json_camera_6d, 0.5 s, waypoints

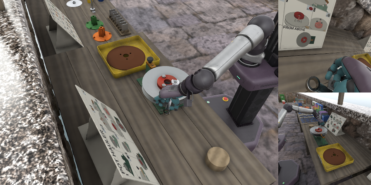R 116 68 995, -4 67 74, -93 -29 22, 17, tips 17 24 107, 17 68 107, 6 43 74, -10 40 66, -21 39 60. Base. Camera 1674, 1 -68 -73
{"arm": {"position": [0.116, 0.068, 0.995], "rotation": [-0.362, 0.682, -0.635, -0.931, -0.293, 0.216], "gripper": 0.017, "thumb": [0.017, 0.024, 0.107], "index": [0.017, 0.068, 0.107], "middle": [0.006, 0.043, 0.074], "ring": [-0.010, 0.040, 0.066], "little": [-0.021, 0.039, 0.060]}, "base": [0.000, 0.000, 0.000]}

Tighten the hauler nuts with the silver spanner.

{"arm": {"position": [0.094, 0.059, 1.003], "rotation": [-0.467, 0.645, -0.605, -0.883, -0.371, 0.286], "gripper": 0.002, "thumb": [0.020, 0.033, 0.104], "index": [0.017, 0.068, 0.107], "middle": [0.006, 0.044, 0.074], "ring": [-0.010, 0.040, 0.066], "little": [-0.021, 0.039, 0.059]}, "base": [0.000, 0.000, 0.000]}
